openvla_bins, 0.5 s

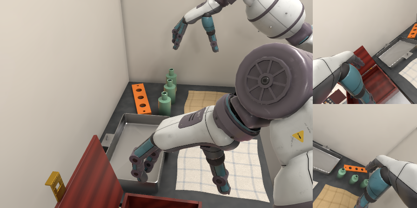R 141 -210 948, 3 82 57, -95 -14 27, 119, tips 21 -14 152, 30 130 154, 6 130 155. L 48 130 469, 3 82 57, 95 14 -27, 119, tips 21 14 152, 30 -130 154, 6 -130 154. Base. Camera 622, -3 -82 -57

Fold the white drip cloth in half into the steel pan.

149 189 103 128 135 133 197 128 141 129 128 114 129 128 115 128 168 135 191 129 137 134 196 128 115 129 128 142 129 128 142 128 128 128 128
